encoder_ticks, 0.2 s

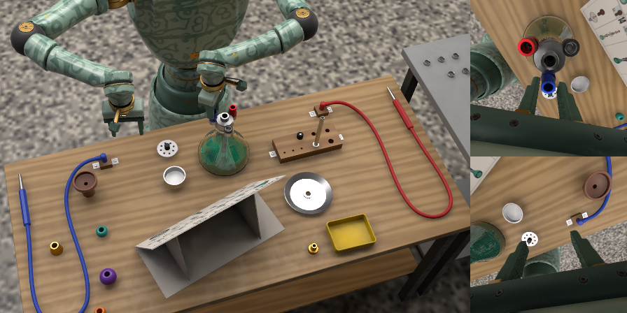R joints 112 61 -103 111 127 -104 95, 464 -301 254, 1 0 -100, -22 -98 0, 68. L joints 102 5 -94 90 126 -105 -11, 452 -40 237, 1 1 -100, 78 -63 0, 28. Torso joints 288. Base. Camera 1534 -367 1719, -51 19 -84, 31 95 3
3322,2739,878,3311,3497,865,3125,68,3212,2110,983,3071,3476,850,1920,28,288,0,0,2048

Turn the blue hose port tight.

3322,2739,878,3311,3497,865,3125,68,3262,2102,925,3068,3497,918,2208,28,288,0,0,2048
